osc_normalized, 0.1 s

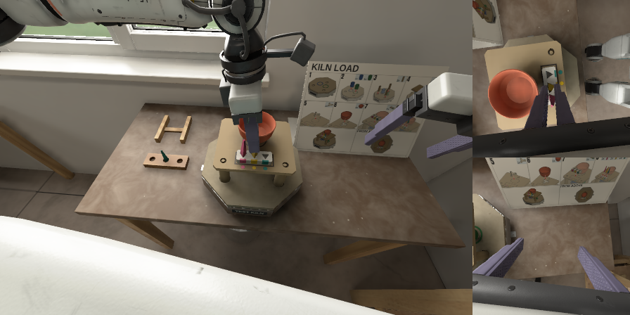R 464 -277 238, 30 -2 -95, -9 -100 0, 112. L 418 35 215, 2 -16 -99, -99 -15 1, 14. Base. Camera 142 16 524, 59 13 -80, 22 -98 0

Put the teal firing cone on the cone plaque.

[0.000, 0.000, 0.000, 0.000, 0.000, 0.000, -0.75, 0.000, 0.009, 0.047, 0.000, 0.000, 0.000, 0.79, 0.000, 0.000, 0.000]
